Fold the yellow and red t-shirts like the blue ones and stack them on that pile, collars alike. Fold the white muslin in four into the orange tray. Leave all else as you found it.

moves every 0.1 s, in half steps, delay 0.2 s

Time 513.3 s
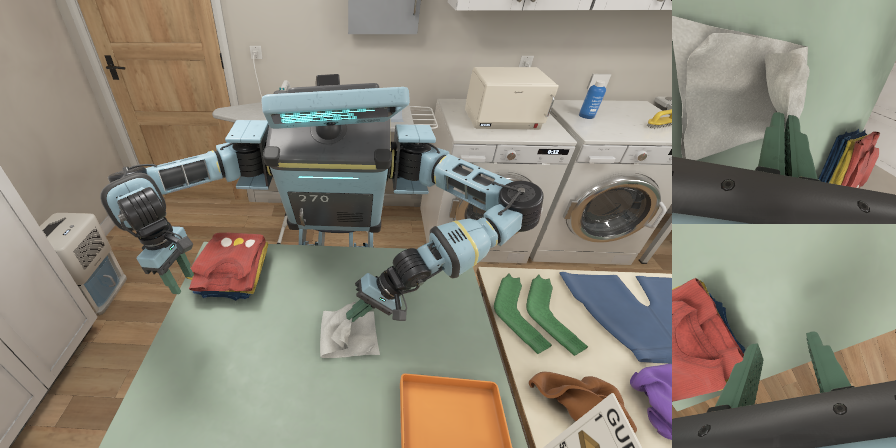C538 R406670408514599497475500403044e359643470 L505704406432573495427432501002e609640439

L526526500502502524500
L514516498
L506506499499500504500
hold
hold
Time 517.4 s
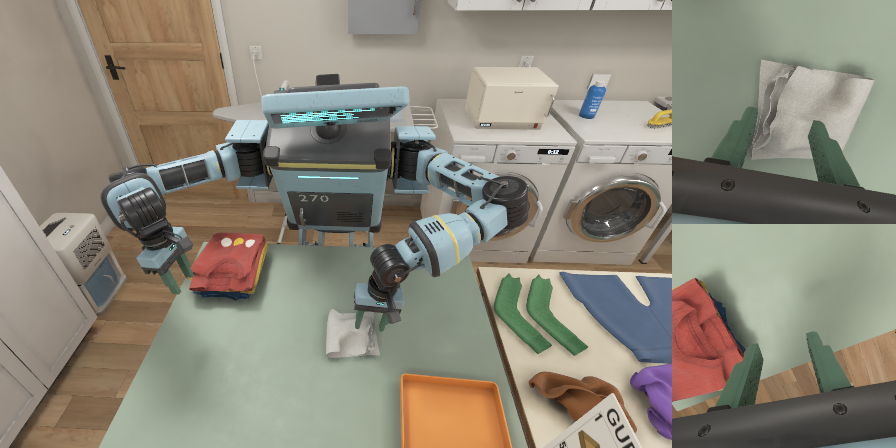C538 R406670408513599497475500403044e359643470 L516706401486599498401486501051e593631429

hold
hold
hold
L497518500
L496534499
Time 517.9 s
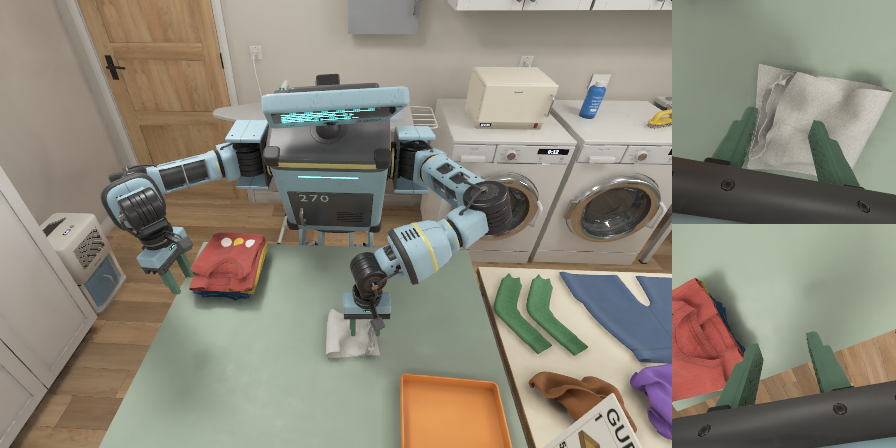C538 R406670408513599497475500403044e359643470 L514711400500600500400500501051e583631425

L497536500
L500524500
L500514500
L499508502
hold
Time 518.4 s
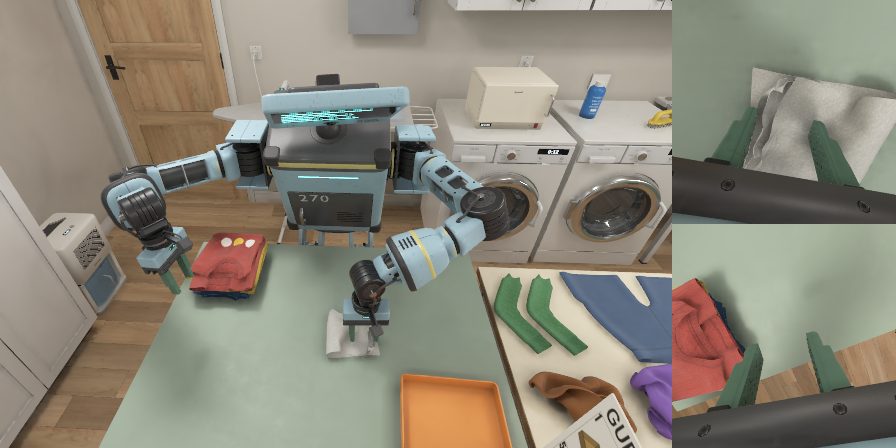C538 R406670408513599497475500403044e359643470 L514717400500600500400500501051e582635425

L500502500
hold
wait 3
L497500500500500500490
L494500501500500500490
L492500501500500500490
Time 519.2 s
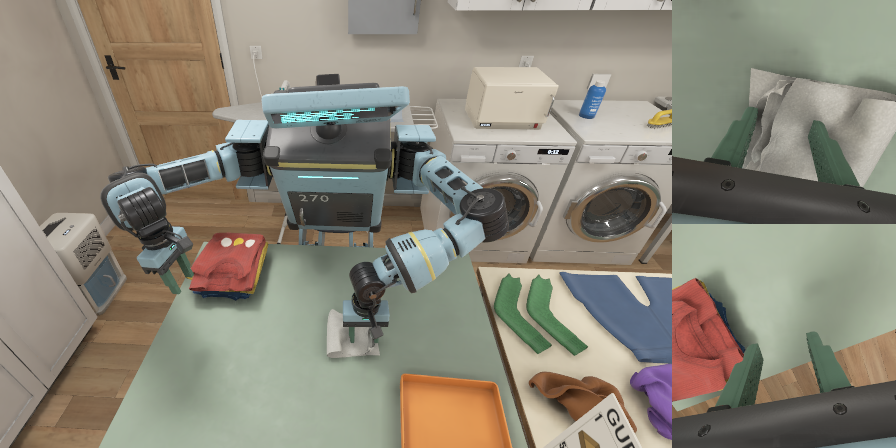C538 R406670408513599497475500403044e359643470 L514718400500600499400500501051e582636424

L490500500500500500490
L491500498500500500490
L493500499500500500490
L492500501500500500490e491494498
L490500500500500500488
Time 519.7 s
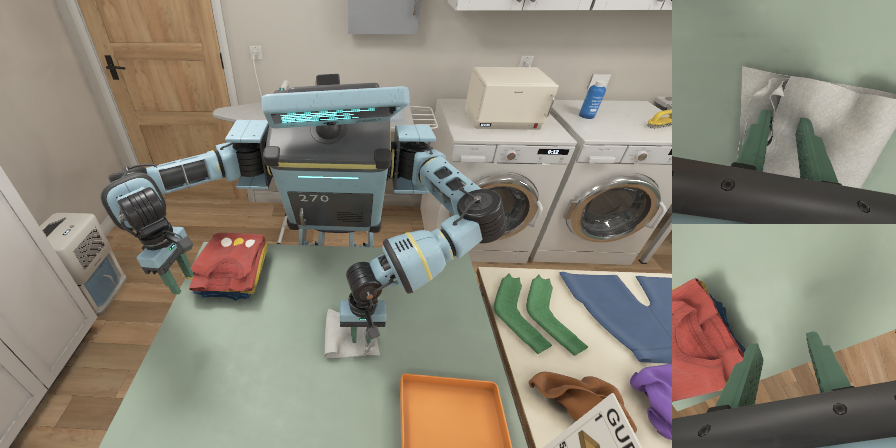C538 R406670408513599497475500403044e359643470 L512719400500600500400500501026e580636424

L490498500
L492500501502500501495
L492500501
L493504502
hold
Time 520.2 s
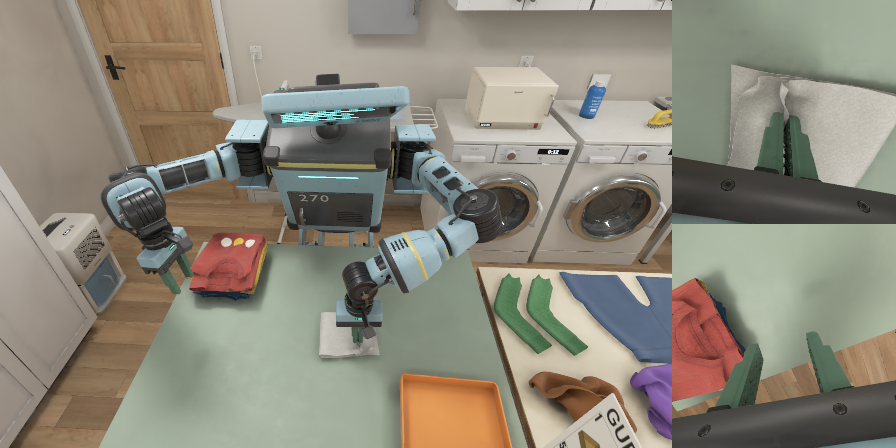C538 R406670408513599497475500403044e359643470 L509718400500600500400500501003e578635423

hold
L499504502
hold
hold
hold
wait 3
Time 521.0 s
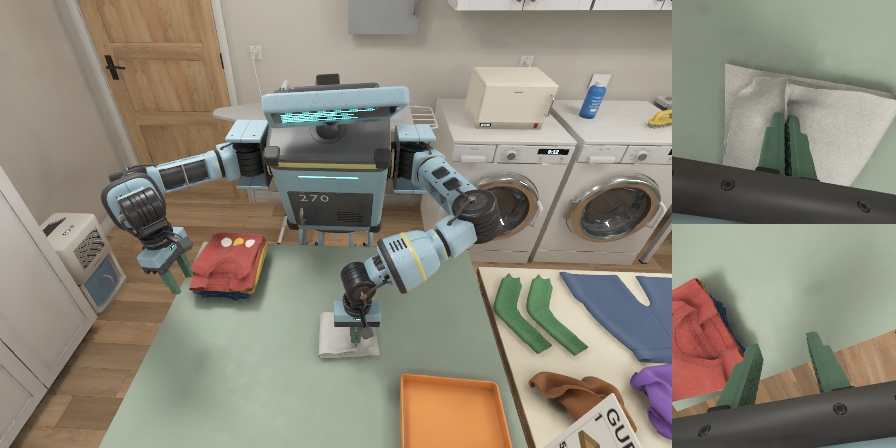C538 R406670408513599497475500403044e359643470 L508718400499600500400499501002e577636423

L502494501501500506500
L503484502501500516500
L509478502502502524500
L514476501501500528500
L518480499500500533500
L522488502502500534500
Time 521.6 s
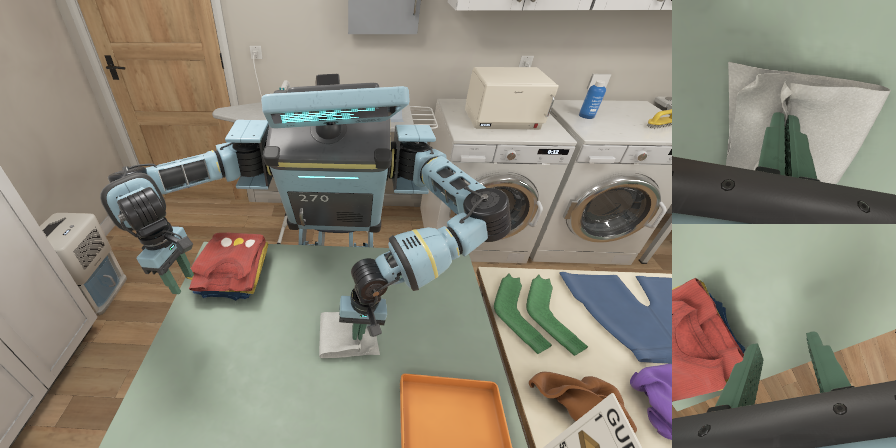C538 R406670408513599497475500403044e359643470 L509715400486599500401486502002e584636425

L523494503502500534500e569522535
L525500504501500531500
L525504504501500531500
L523510503503500532500
L520512500501500531500
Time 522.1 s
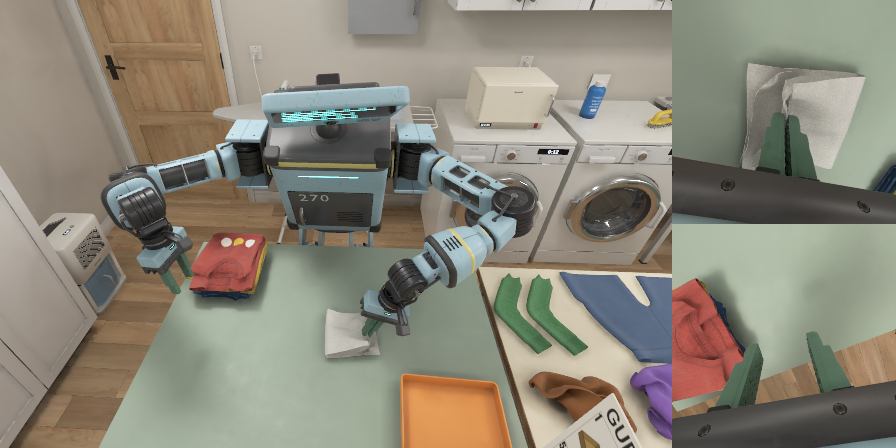C538 R406670408514599497475500403044e359642470 L515712401458591500409458501002e603641434

L516512499499500527500
L508506499499500517500
hold
hold
hold
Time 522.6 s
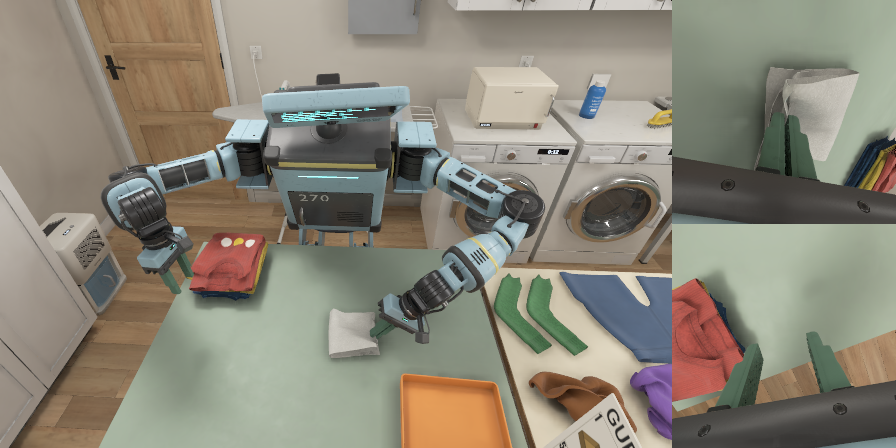C538 R406670408513599497475500403044e359642470 L519714401438579501421438501002e614650444

L503504500500500503500
L506506499499500507508
L504502501501500506500
L500496500500500503511
L498494499
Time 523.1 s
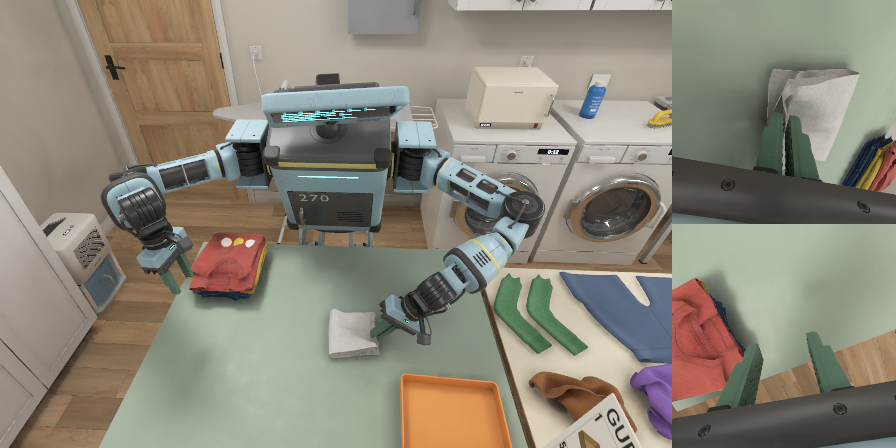C538 R406670408513599497475500403044e359642470 L520715401436577501423436501010e615651444

L503494500
L514494501
L527494501
L536490500501500496500
L536486500501500493503
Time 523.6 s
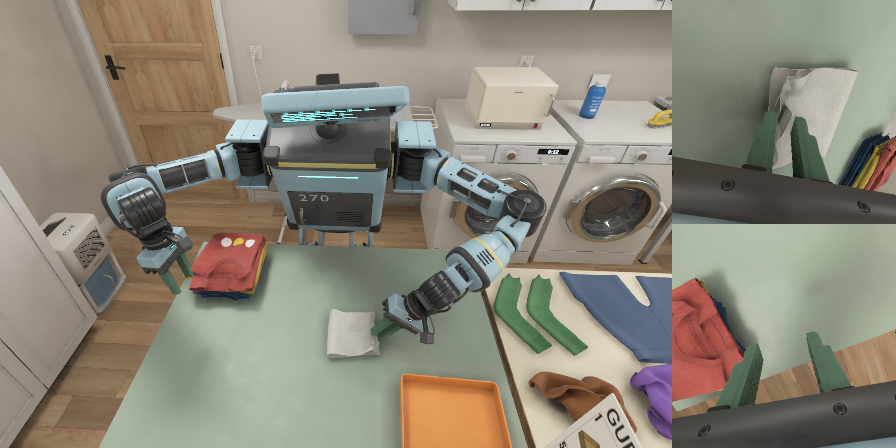C538 R406670408513599497475500403044e359642470 L522714401435576501424435501016e616651446

L521488499499500494500
hold
hold
L500502500
hold
hold
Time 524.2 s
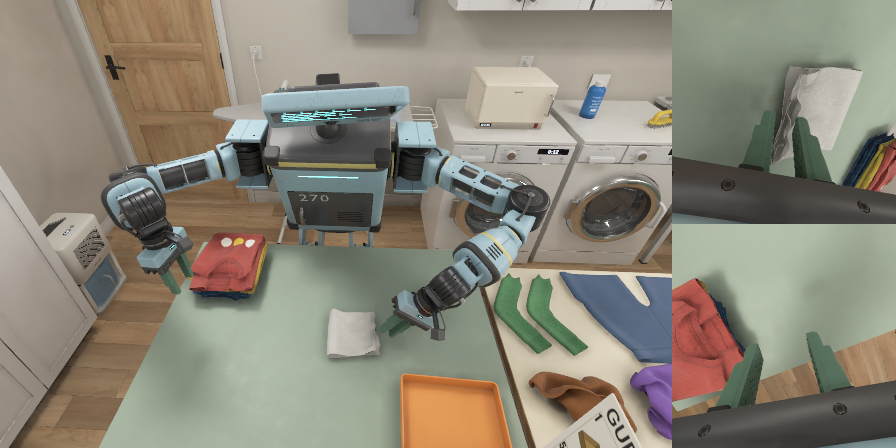C538 R406670408513599497475500403044e359642470 L528711401438579501421438501019e619650449

hold
L502488504498506493500
L502476507496514489503e493474489
L501470508494516488500e493470489
L500474510493518487503e492478491
L495480514488522486500
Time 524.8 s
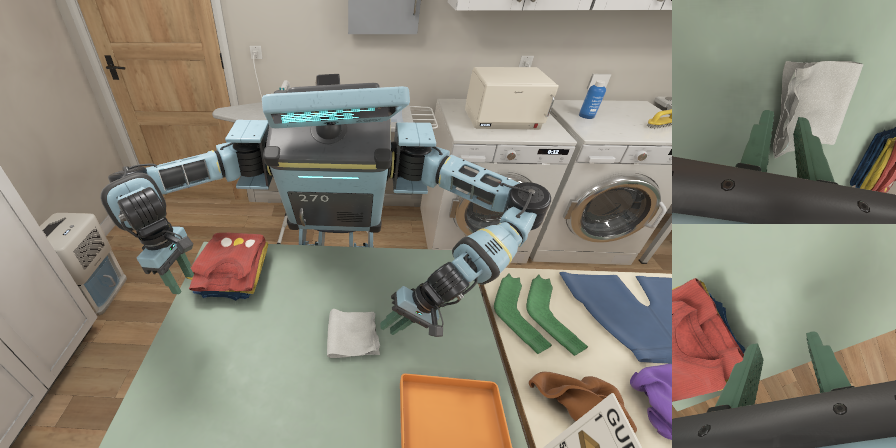C538 R406671408513599497475500403044e359643470 L528708402443582503419442507022e619647448

L488486516484528488503
L484492518481532488500
L483490515481532488503
L485490516481530488500
L484492518481532488503
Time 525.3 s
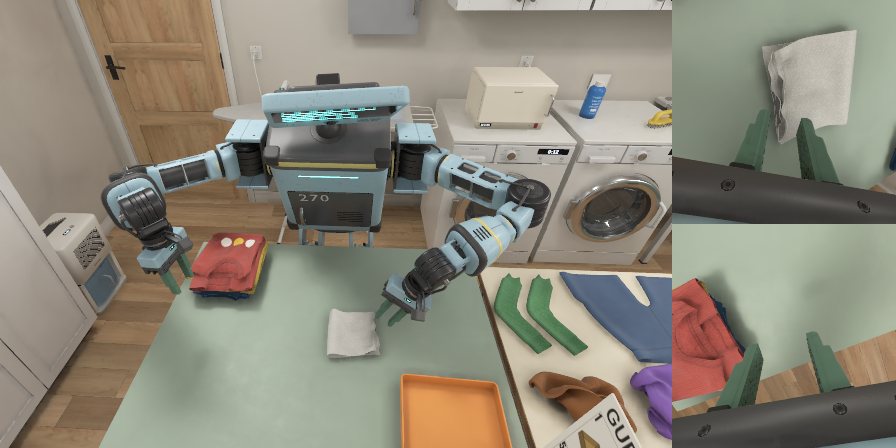C538 R406670408513599497475500403044e359642470 L525704406454589503417455534031e616643445

L484492518481532488500
L482492517480532490503
L483496515485530491500e481484485
L485500513489530491500e478488483
L483502512489530491500e478490483
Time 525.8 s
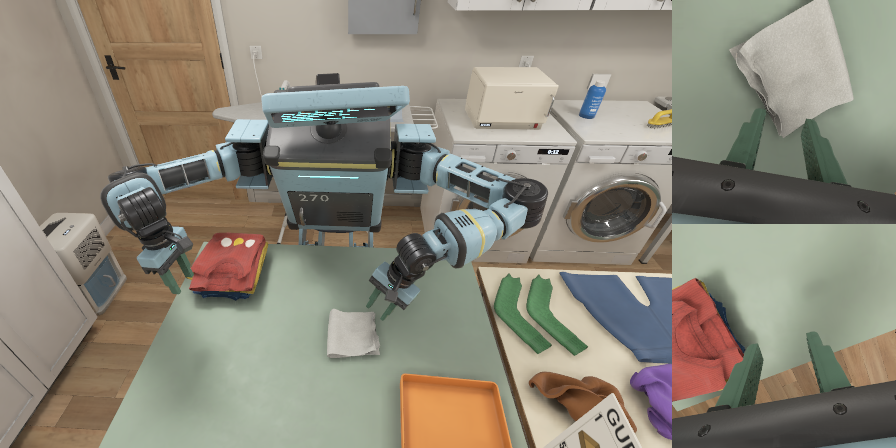C538 R406670408513599497475500403044e359642470 L521702410464593499428473564037e612640441

L485504513488532493505e483492487
L483500512488532493500e483492487
L485502513491530493500e477496484
L482500514491530493500
L483502512489530491504
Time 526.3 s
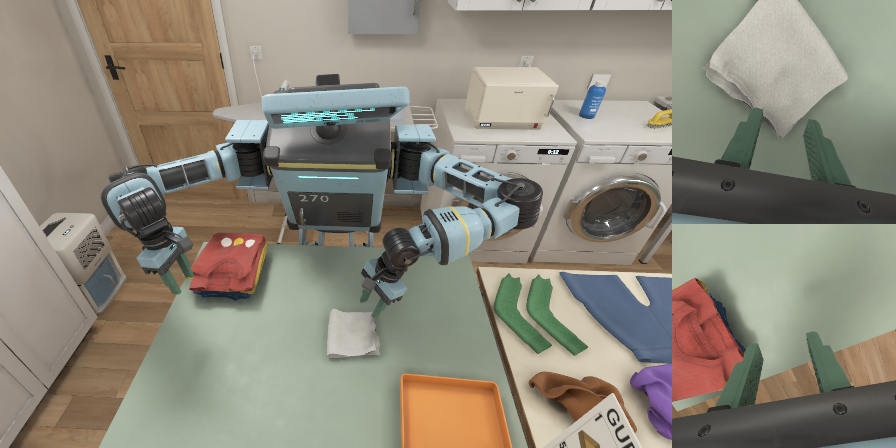C538 R406671408513599497475500403044e359643470 L517703414471596499448485584042e607637437

L485504513489530491500
L483504512491530493500
L484508511491530493500
L486516512492528494500
L487520510491526495500
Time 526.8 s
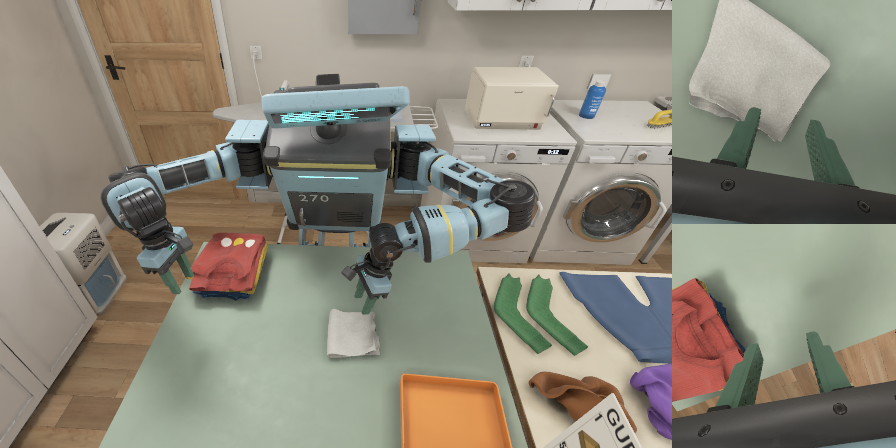C538 R406670408513599497475500403044e359643470 L512703417477597497473497596046e600636433

L487520510491526495500e476498489
L487518510492526494500
L487516510492524494500
L492512507495516496500
hold
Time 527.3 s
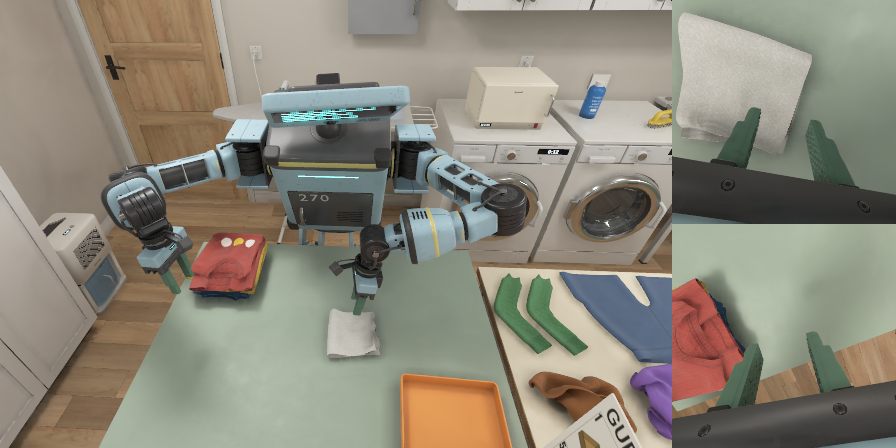C538 R406670408513599497475500403044e359642470 L509708420482598494498505600046e595636430

hold
L501524496500498500503
L501544493
L499546494
L499534494
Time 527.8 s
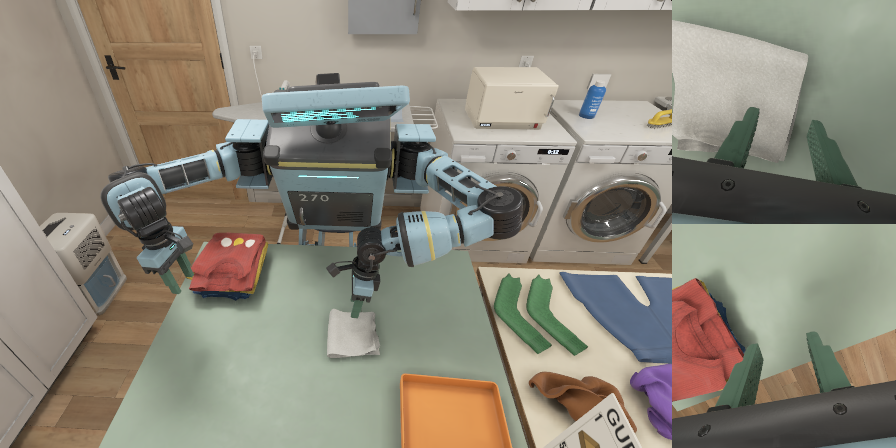C538 R406670408513599497475500403044e359642470 L508713420483598494502507600049e593637429

L500522497
L500514500
hold
hold
L501504498500500500493
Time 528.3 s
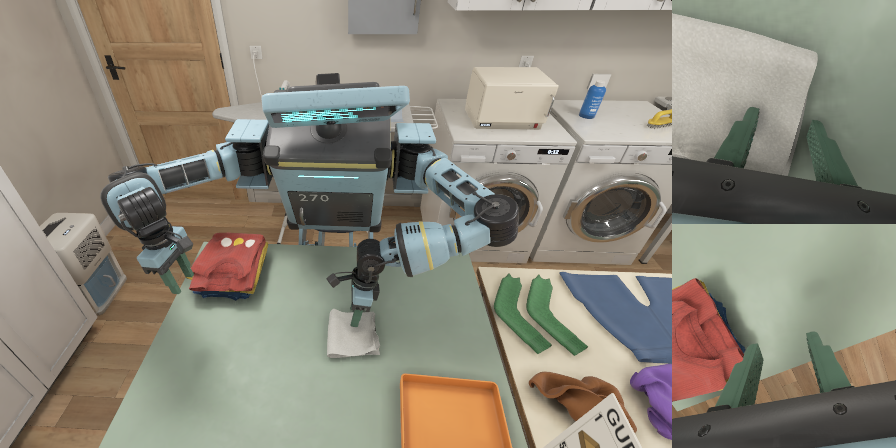C538 R406670408513599497475500403044e359642470 L508719419482598494502507600049e592642428

L501504496498500499486
L501504493497500500500
L500502487497500500493
L500502487497500500500
L500502487494500501490
L499502489494500501490
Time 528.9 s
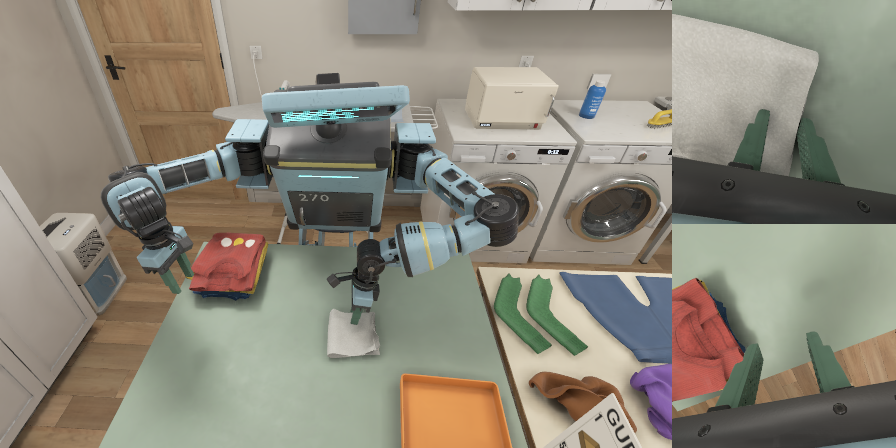C538 R406670408513599497475500403044e359642470 L508719418483598494502507600028e592643428

L499502492497500500492
L500502490497500500500
L500502490497500500493
L501502493497500500500
L501504493497500500500
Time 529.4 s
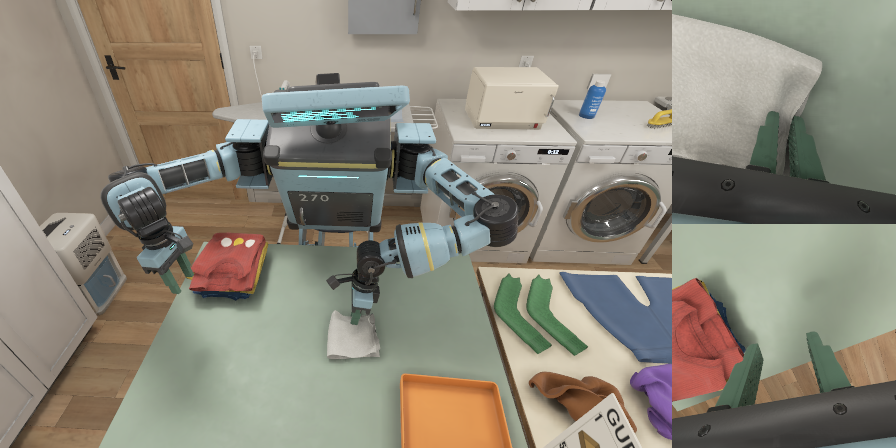C538 R406670408513599497475500403044e359642470 L508719416482598491502510600012e591643428

hold
L501502498498500499500
hold
hold
L500504500
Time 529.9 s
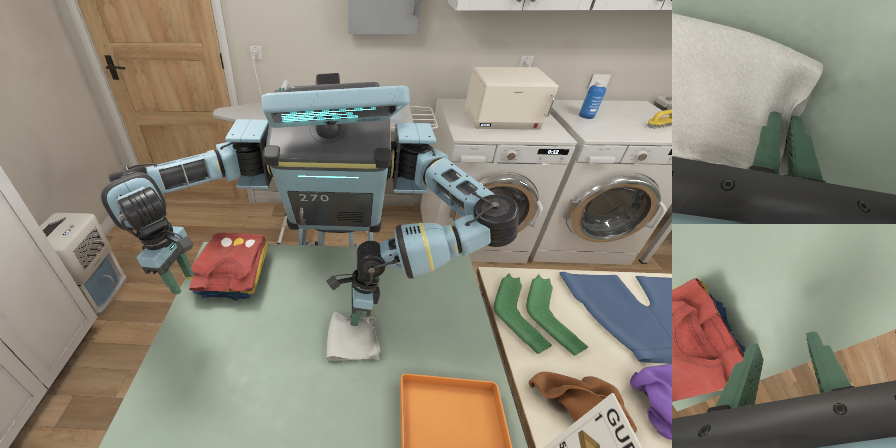C538 R406670408513599497475500403044e359642470 L508719415482598489502512599008e591642428

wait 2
L501494498499500502500
L500484497496500502500e502484501
L499476494493500499495
L498472496493500499500
L498470493492500501500
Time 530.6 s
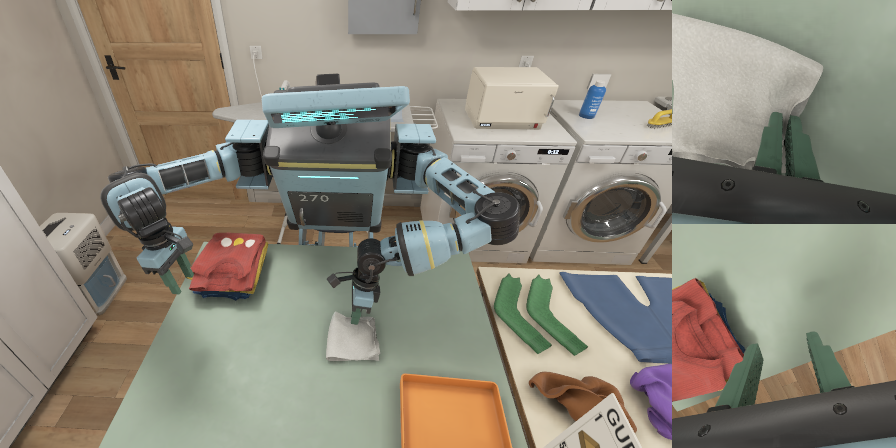C538 R406671408513599497475500403044e359643470 L508717414482597487502514599006e592641428

L501474493492500501500
L499484494494500501500
L500494497
hold
L500500500
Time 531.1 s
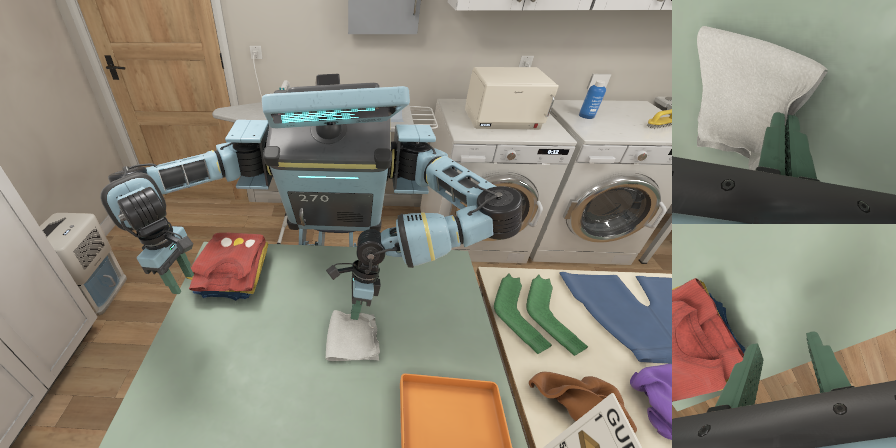C538 R406670408513599497475500403044e359643470 L508711413482596480502520598002e592637428

L500498500
L501488496
L501476488
L501468483
L499464482
L500462480
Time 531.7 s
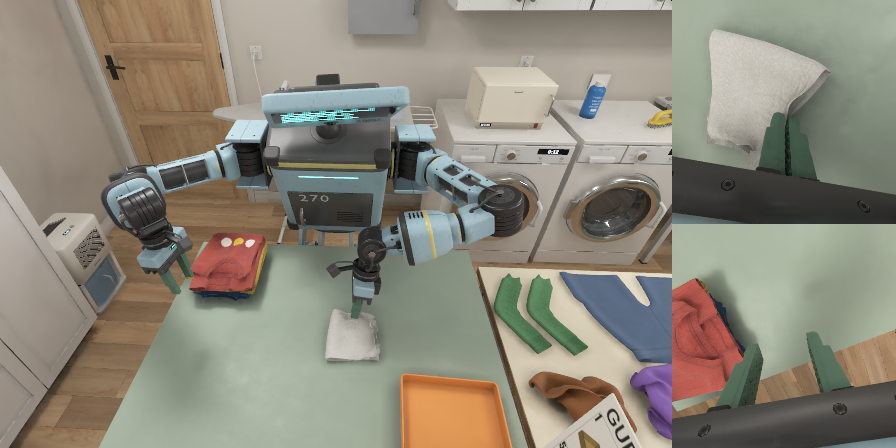C538 R406670408513599497475500403044e359643470 L508707411482596480503520598002e593636429

L500458477503500500500
L500458474506500499500
L498458473508500499500e490478500
L498460473508500499500e490476500
L498458473510500500500
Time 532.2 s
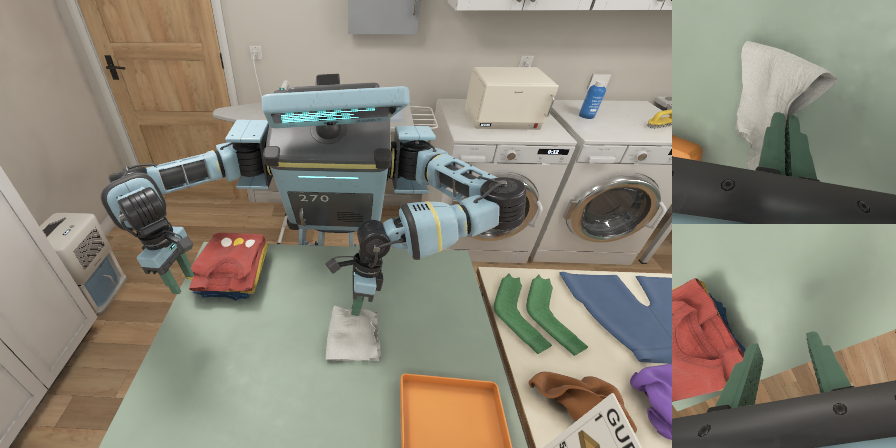C538 R406670408513599497475500403044e359643470 L508697405482597483503517598002e593631429

L500460474510500500500
L499460472508500499500
L499466472508500499500
L498468476508498499500
L499474482507500501500
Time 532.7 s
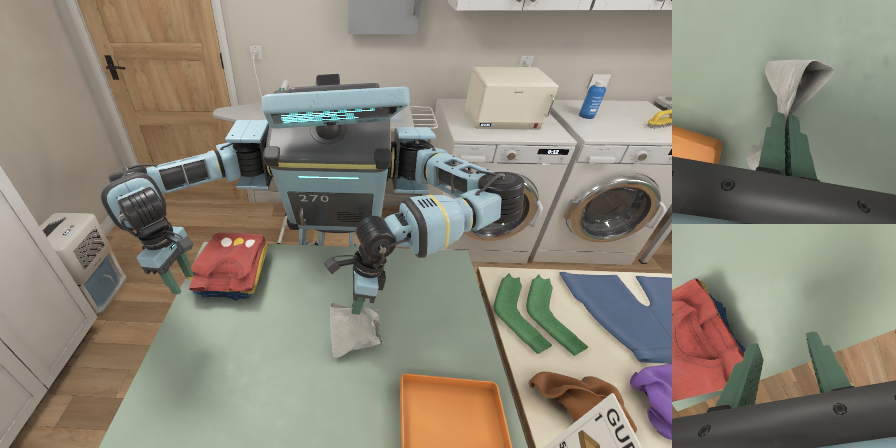C538 R406670408513599497475500403044e359643470 L507686398482598492503509600002e590627429

L501480486506500499500
L502490491
hold
hold
hold
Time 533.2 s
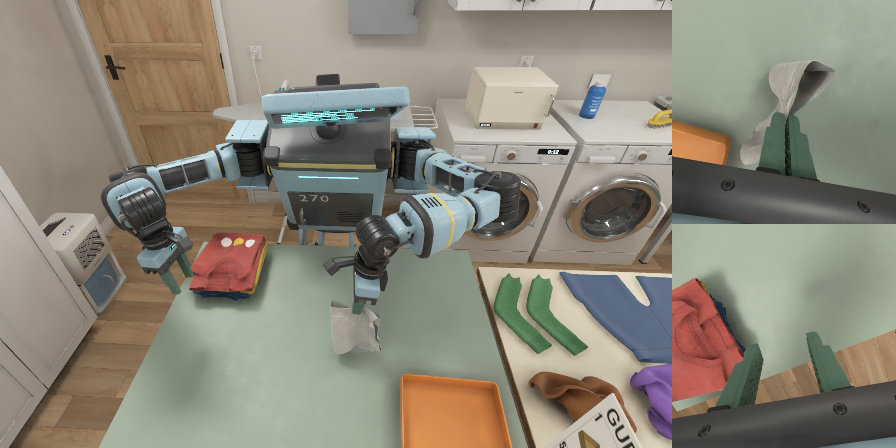C538 R406670408513599497475500403044e359643470 L508680394483598497503503600002e588625428

hold
hold
hold
hold
hold
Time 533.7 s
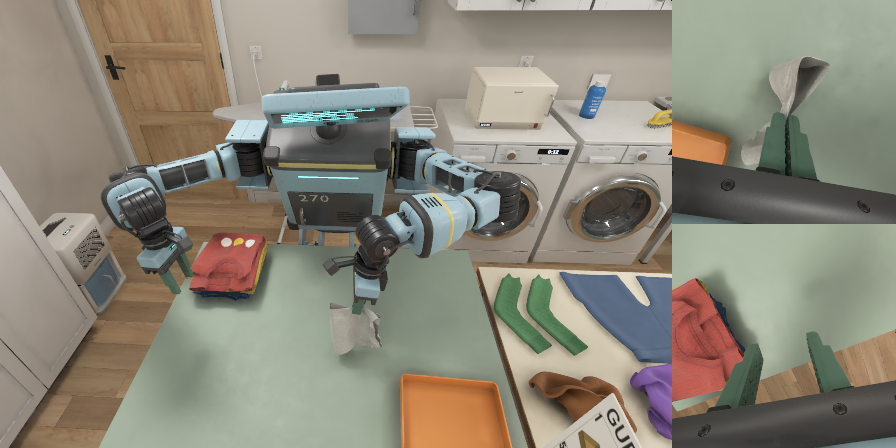C538 R406670408513599497475500403044e359643470 L507680394483598497502504600002e588625428

hold
hold
hold
hold
hold
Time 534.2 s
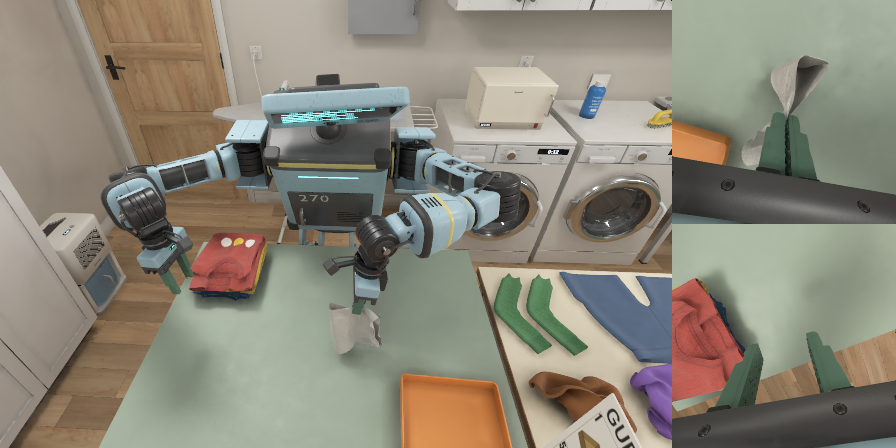C538 R406670408513599497475500403044e359643470 L507680394483598497502504600002e588625428

hold
hold
hold
hold
hold
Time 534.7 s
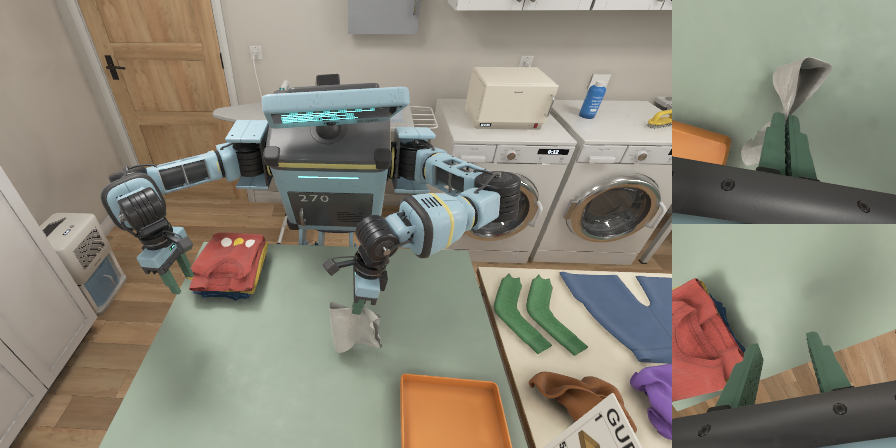C538 R406670408513599497475500403044e359643470 L507680394483598497502504600002e588625428

hold
hold
hold
hold
hold
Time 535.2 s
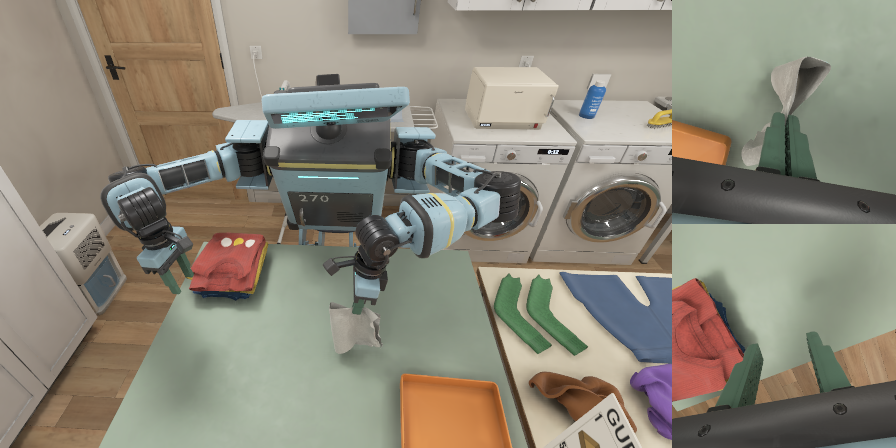C538 R406670408513599497475500403044e359643470 L507680394483598497502504600002e588625428

hold
hold
hold
hold
hold
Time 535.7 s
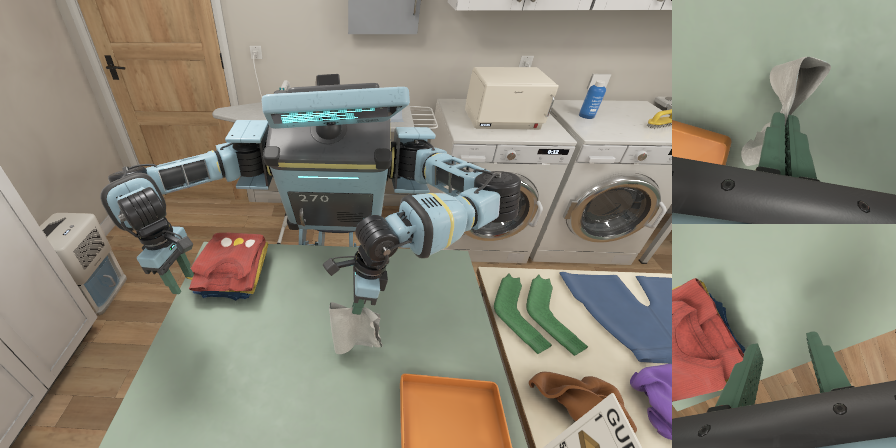C538 R406670408513599497475500403044e359643470 L507680394483598497502504600002e588625428

hold
hold
hold
hold
L508482493504490501500
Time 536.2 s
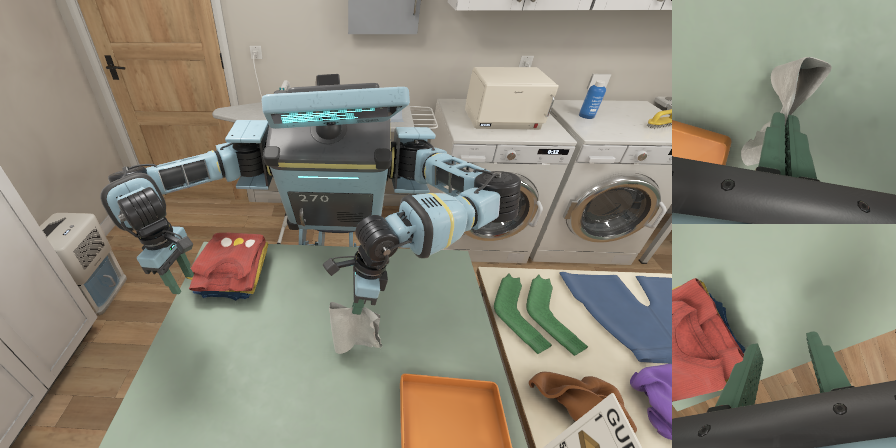C538 R406670408513599497475500403044e359643470 L507680394483598497502504600002e588625428

L515466484507480501500
L523466480506476499500
L526476480503476500500e511486509
L527478478500476500500e511486509
L527478478500474500500e513486510
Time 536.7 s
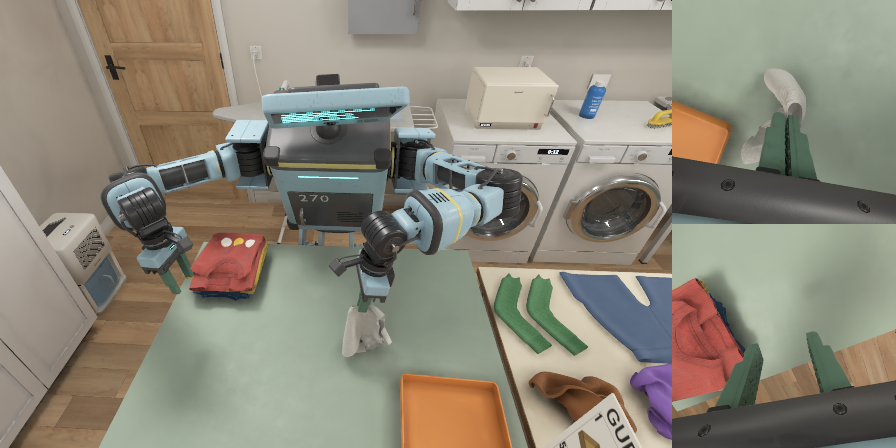C538 R406670408513599497475500403044e359643470 L511675391483599498489500599002e588624429

L526482480500474500500e511488509
L528480476500474500500
L534486473500474500500
L539492469500472500500
L540494468500470500500
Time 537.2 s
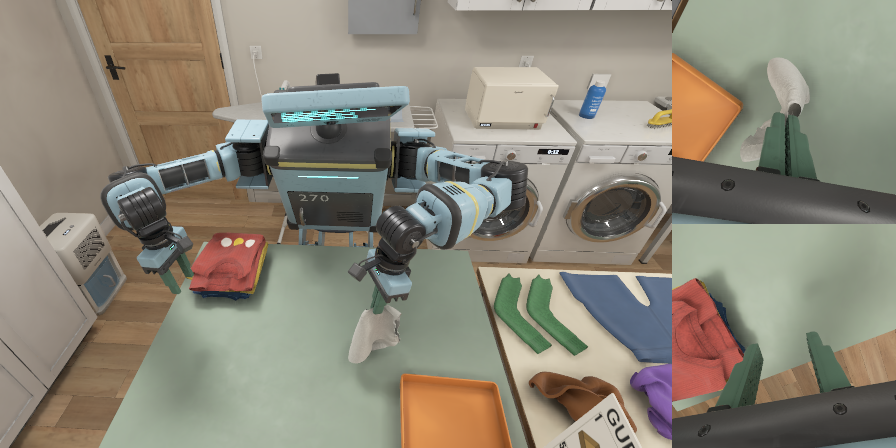C538 R406670408513599497475500403044e359642470 L519669385484598494466500594002e591620431

L540494468498470499500
L541494466498470499500
L540494468500470500500e511496509
L540494468500468500500e507490508
L542494469500468500500
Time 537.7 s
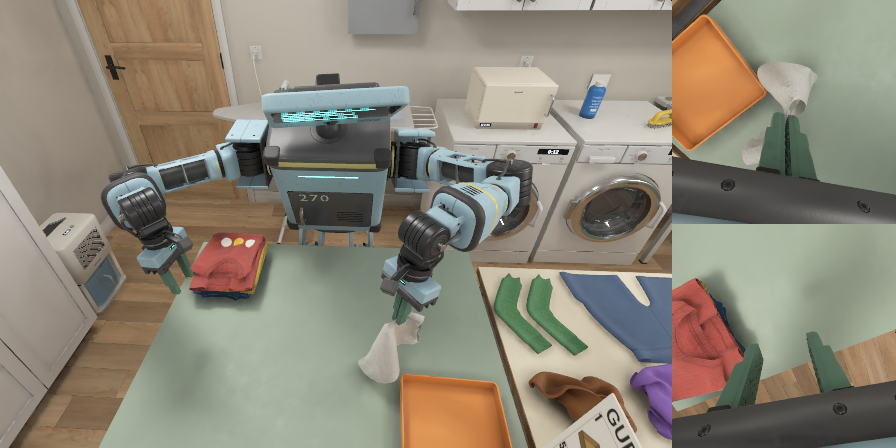C538 R406670408513599497475500403044e359642470 L530668376486599490441500581002e595620433

L543496467498470499500
L545500464498472499500
L547500463498472499500
L548500464498470499500
L547500465498470499500
